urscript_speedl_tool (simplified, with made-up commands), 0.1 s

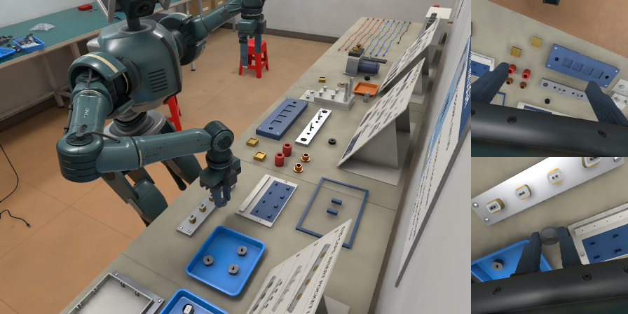R -58 653 673, -1 100 -1, 66 1 75, 25. L 40 403 1092, 0 100 0, 39 0 92, 110. Base. Camera 725, -2 60 80, 100 3 0

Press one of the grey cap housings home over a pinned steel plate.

right: speedl(in_tool([0.157, 0.169, 0.004, 0.01, -0.02, -0.39]), a=5)
right: rq_move(232)
left: speedl(in_tool([0.000, 0.000, 0.000, 0.00, 0.00, 0.00]), a=5)
left: rq_move(0)
set_base([0.000, 0.000, 0.00])
